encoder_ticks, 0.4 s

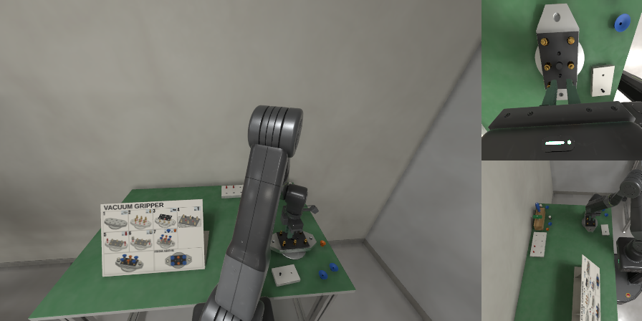R joints 31 37 103 0 40 57, 380 -265 956, 0 0 -100, -100 -5 0, 18. Torso joints 533. Base. Camera -78 -9 1601, 87 -7 -49, -8 -100 0
2396,2465,3226,2049,2499,2692,18,533,0,0,2048

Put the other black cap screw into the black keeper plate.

2403,2408,3363,2049,2419,2842,24,533,0,0,2048
